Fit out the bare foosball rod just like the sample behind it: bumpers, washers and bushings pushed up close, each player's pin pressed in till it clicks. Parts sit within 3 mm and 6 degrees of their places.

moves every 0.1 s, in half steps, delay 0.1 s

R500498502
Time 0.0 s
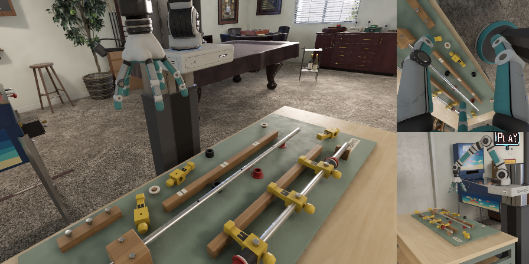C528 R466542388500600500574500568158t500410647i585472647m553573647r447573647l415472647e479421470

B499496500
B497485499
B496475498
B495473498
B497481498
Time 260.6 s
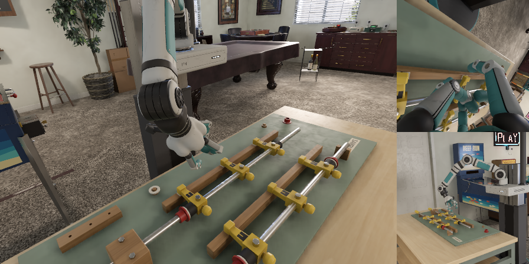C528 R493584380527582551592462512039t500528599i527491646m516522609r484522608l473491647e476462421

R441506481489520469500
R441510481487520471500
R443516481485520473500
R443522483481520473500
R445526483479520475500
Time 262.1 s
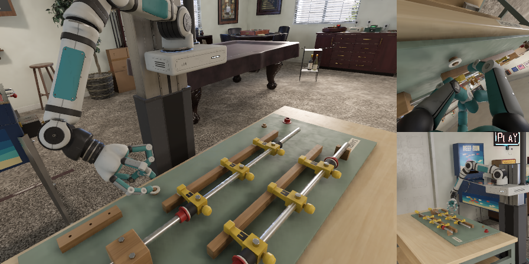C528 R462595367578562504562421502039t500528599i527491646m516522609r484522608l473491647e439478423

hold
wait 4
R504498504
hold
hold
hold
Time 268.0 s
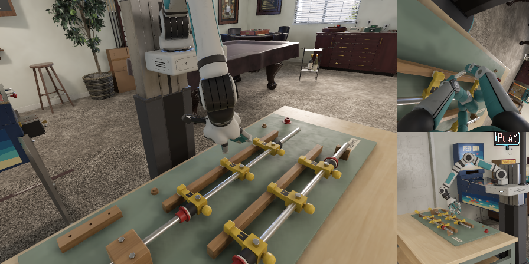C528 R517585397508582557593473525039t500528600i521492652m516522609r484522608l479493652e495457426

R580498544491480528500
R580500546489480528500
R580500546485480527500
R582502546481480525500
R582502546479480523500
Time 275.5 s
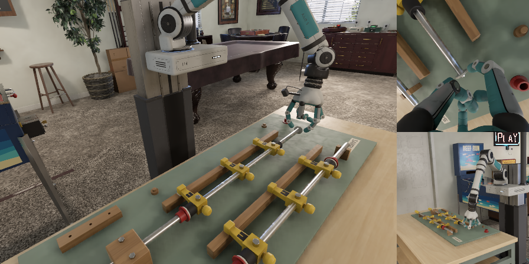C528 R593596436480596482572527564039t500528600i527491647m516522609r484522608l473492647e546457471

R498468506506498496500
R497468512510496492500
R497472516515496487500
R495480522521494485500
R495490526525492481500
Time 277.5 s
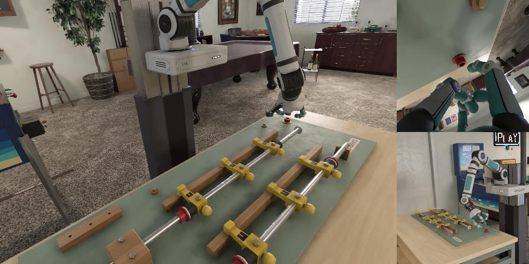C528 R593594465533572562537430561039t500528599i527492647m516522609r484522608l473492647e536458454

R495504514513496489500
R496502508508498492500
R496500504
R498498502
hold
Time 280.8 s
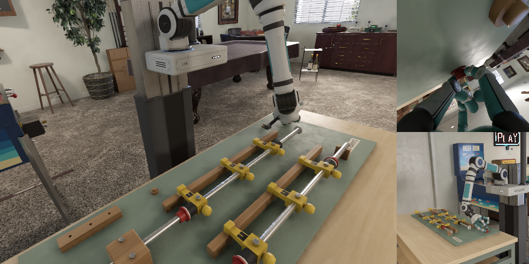C528 R593602469537562570529421554039t500528600i517495650m516522609r484522608l481496650e540469449

Ri491501496
hold
hold
R498492500
R498486500
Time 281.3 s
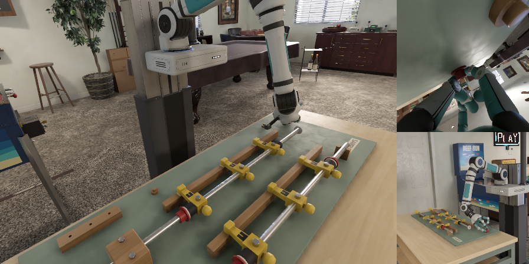C528 R593602469537562570529421554039t500528599i517495650m516522609r484522608l482496650e540469449

R496480500
R498474498498500502500
R500472496494502506500
R500472494490502508500
R500476490483502511500
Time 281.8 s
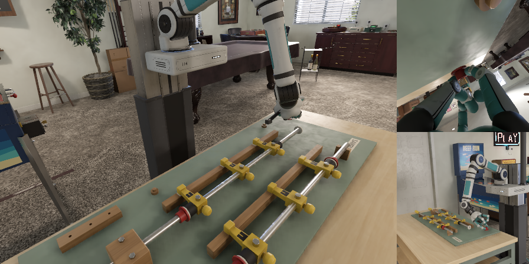C528 R594597468535565567532424557039t500528600i517495650m516522609r484522608l482496650e538464451

R503482486477504517500
R503490484475506521500
R505494482471506523500
R505498482469506523500
R505498482469506523500
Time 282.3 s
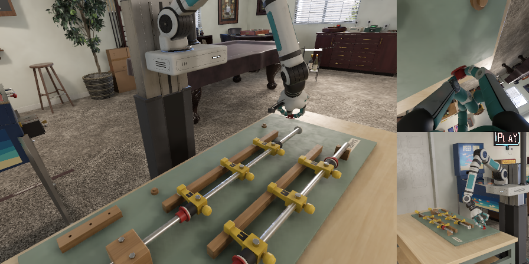C528 R595595463525583549546445570039t500528599i517495650m516522609r484522608l482496650e537454458

R503496482471506525500
R505496480471506525500
R507498480469506523500
R505498482469506523500
R505498482469508523500
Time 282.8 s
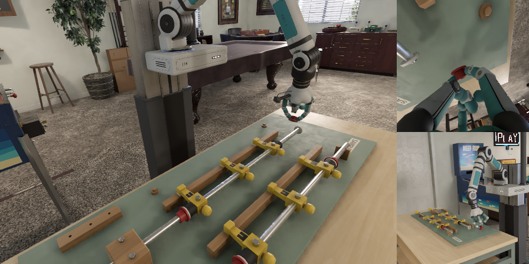C528 R596595457508597524558476578039t500528599i517495650m516522609r484522608l482496650e539450467

R505498482469508523500
R505500482469506525500
R505500482469506525500
R505500482469508525500
R503500482469508525500
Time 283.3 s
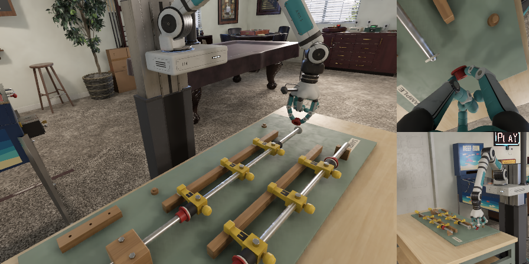C528 R598595452487599496564511576039t500528600i517495650m516522609r484522608l482496650e544453475

R505500480469506523500
R503500480469506523500
R503500482469506523500
R503502482471506523500
R501506482475506519500
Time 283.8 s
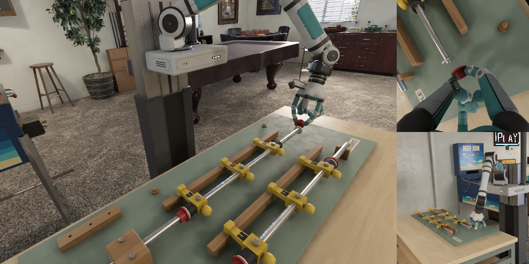C528 R599595446466589471563545564039t500528599i517496650m516522609r484522608l482496650e552462480

R499508484479504515500
R497508488483502511500
R494508490488502509500
R494508492
R494508496
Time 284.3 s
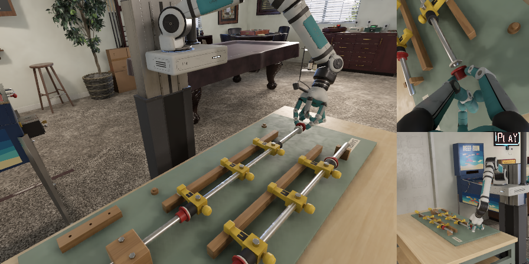C528 R598598442455579459558561553039t500528600i517496650m516522609r484522608l482496650e557473482

hold
hold
hold
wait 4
R496498500
R494498498
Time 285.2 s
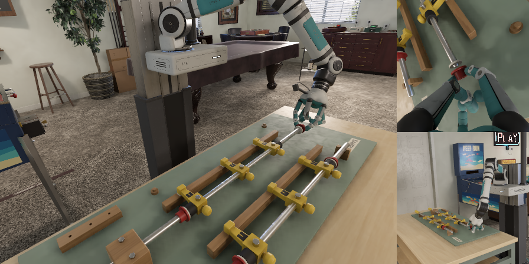C528 R598598441455579459558561553039t500528600i517496650m516522609r484522608l482496650e558475482

R492496496498502502500
R492496494
R490498494
R488498493
R488496493
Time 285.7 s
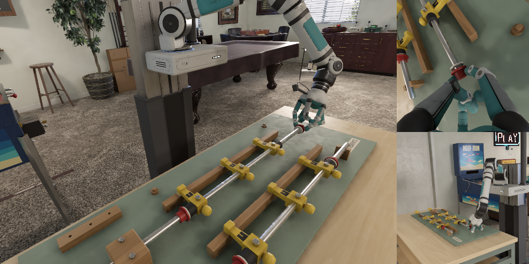C528 R597598440453578459558562552039t500528599i517496650m516522609r484522608l482496650e557475481

R490496492
R490498494
R490498494
R490498494
R492498496
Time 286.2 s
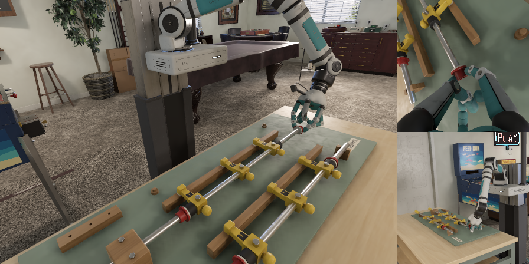C528 R595598438453578459558562552039t500528600i517496650m516522609r484522608l482496650e557473480

R494498498
hold
hold
hold
R490498494
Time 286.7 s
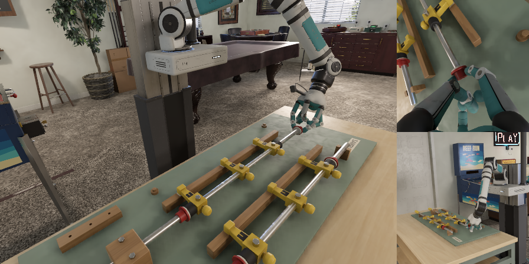C528 R594598437454578459558562552039t500528599i518496650m516522609r484522608l482496650e556473480

R483498487
R471496477
R461496468
R452498460
R446498454
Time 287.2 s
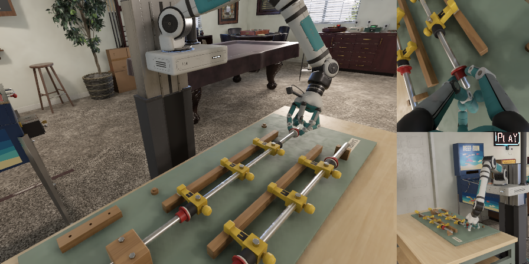C528 R587598432454578459558562552039t500528600i517496650m516522609r484522608l482496650e555471477

R444498451
R444498451
R450498458
R458498464
R469496475
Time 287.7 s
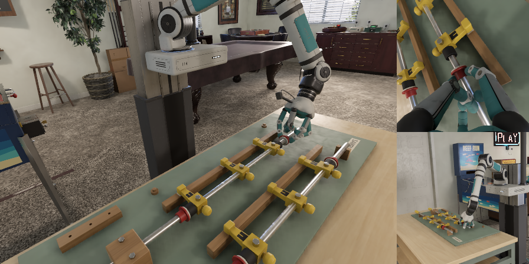C528 R574598419454578459558562552039t500528599i518496650m516522609r484522608l482496650e550466469

R479496483
R488498491
hold
hold
hold
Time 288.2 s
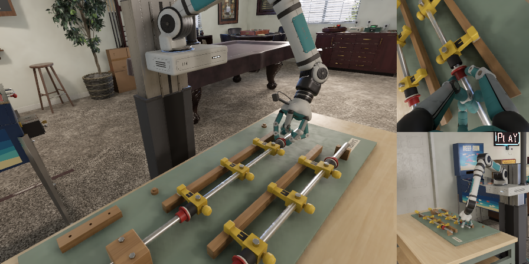C528 R570598416454578459558562552039t500528599i518496650m516522609r484522608l482496650e548464466

hold
R496498498
R494498498
R492498496
R492498496
R490498494
R492498496
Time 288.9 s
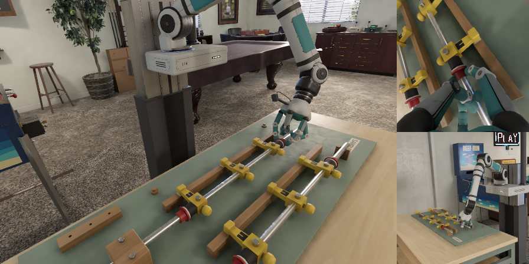C528 R570598415453578459558562552039t500528600i518496650m516522609r484522608l482496650e547464466

R492498498
R494498498
hold
hold
Ri507498501l493498501
Ri506498500l494498500
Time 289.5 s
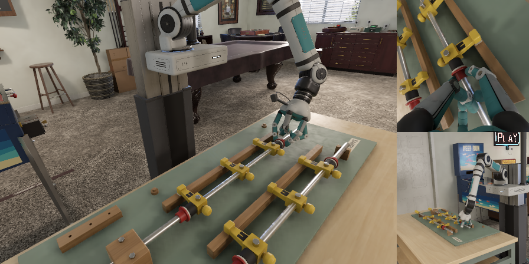C528 R569598414454578459558562552039t500528599i518497650m516522609r484522608l482497650e547464465

Ri506498500l494498500
Ri506497500l494497500
Ri505497499l495497499
Ri504497499l496497499
hold
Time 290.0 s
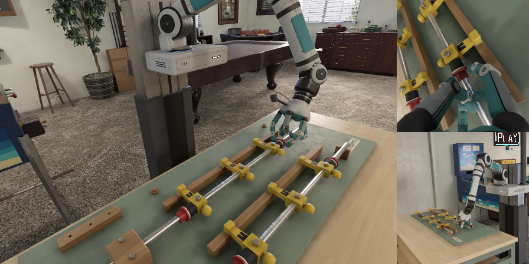C528 R568598414453578459558562552039t500528599i525494649m516522609r484522608l474494649e547464465

Ri500499498l500499498
Ri500499498
hold
Rl500499499
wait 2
R496492500
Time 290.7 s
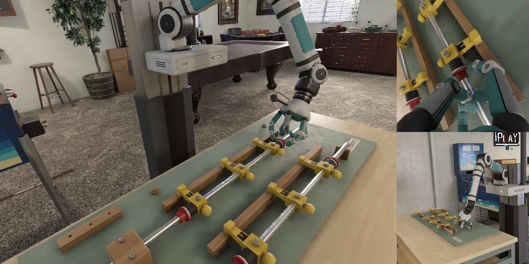C528 R569598414453578459558562552039t500528600i527491647m516522609r484522608l473491646e547464465

R496486500
R498476502
R500466504502500498500
R501452512504500494500
R501440518509500488500
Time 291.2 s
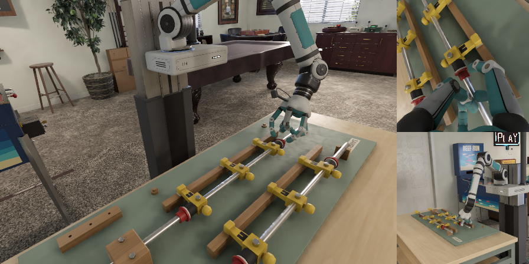C528 R569594415454579459558562553039t500528599i527491647m516522609r484522608l473491646e545460466

R503426528513500485500
R504418536517500481500
R508414544521500479500
R508416546523500477500
R506428540521500479500
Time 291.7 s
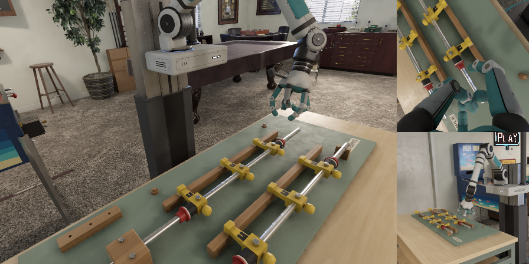C528 R571575423467589469566545560039t500528600i527491647m516522609r484522608l473491646e533441472

R505440532517502483500
R503458522513502489500
R501472514508500492500
R500486508t500500501
R498494502
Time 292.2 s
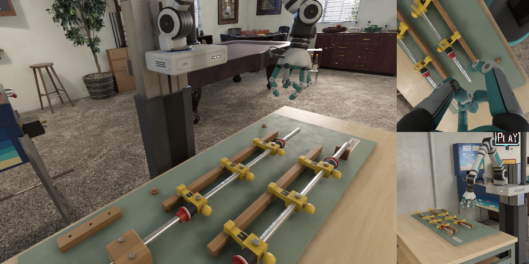C528 R573561432480596482571527565039t500528599i527491647m516522609r484522608l473491646e521430477

hold
hold
Rt500499500m500500501r500500501l499500501
Rt500491515i508497503m502503511r498503511l491497503
Rt500461542i527491506m512516531r488516531l473491506
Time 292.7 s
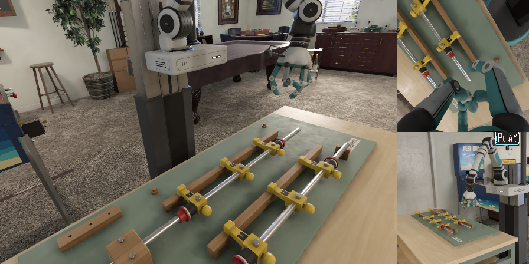C528 R573561432480596482571527565039t500527601i527491647m516522609r484522609l473491647e520430477

Rt500416550i544486504m527537537r473537538l457486503
Rt500400530i541487499m532544525r468545526l459487499
Rt500421506i535489494m523532509r477532509l467489495
Rt500462495l479493495
Rt500484495m505507498r495507498
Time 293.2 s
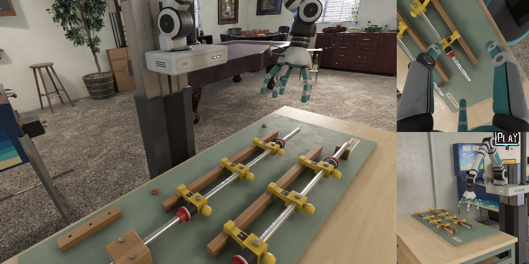C528 R573561432480596482571527565149t500419650i579475649m549568648r451567648l422475649e520430477

Rt500493497
Rm502503499
hold
Rt500500499
Rt500501500
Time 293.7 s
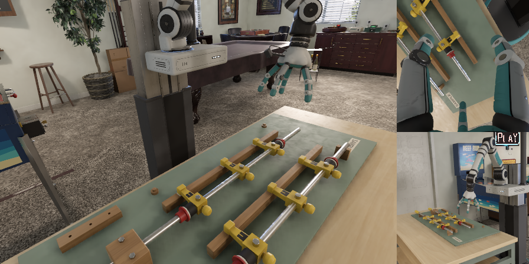C528 R573561432480596482571527565158t500409646i585473647m553573646r448572646l415472647e520430477

hold
hold
hold
hold
hold
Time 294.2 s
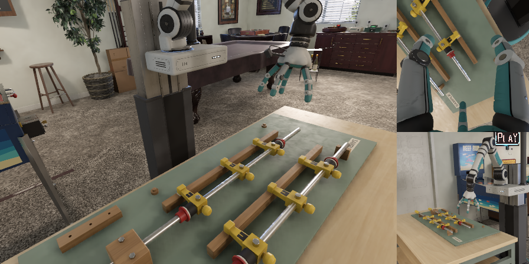C528 R573561432480596482571527565158t500410646i585473647m553573646r448572646l414472647e520430477

hold
hold
hold
hold
hold
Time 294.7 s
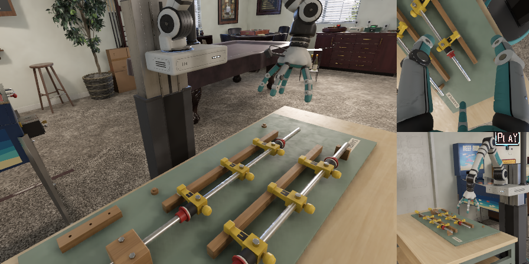C528 R573561432480596482571527565158t500410646i585473647m553573646r448572646l414472647e520430477

done
